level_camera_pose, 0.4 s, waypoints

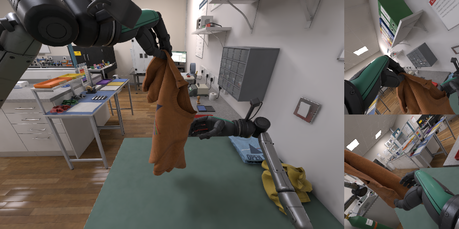R 83 274 395, -85 11 -52, -52 1 85, 49, tips 15 15 124, 21 79 125, 4 79 125, -13 80 122, -28 82 109. L -20 31 365, 39 71 59, -39 71 -59, 0, tips 15 -49 121, 21 -59 127, 4 -54 125, -13 -48 122, -27 -50 109. Base. Head 0 26. Camera 1449, 0 47 89, 100 0 0
R521569349415511448448501585049t500500500i500500500m500500500r500500500l500500500 L495508341539571559461571441000t500500500i500500500m500500500r500500500l500500500 B500500500 E500500

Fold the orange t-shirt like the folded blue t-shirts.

R521569349415511448448501585050t500499500m500501500r500501500l500501500 Lt504481489i499522491m501507496l500498500 E500501
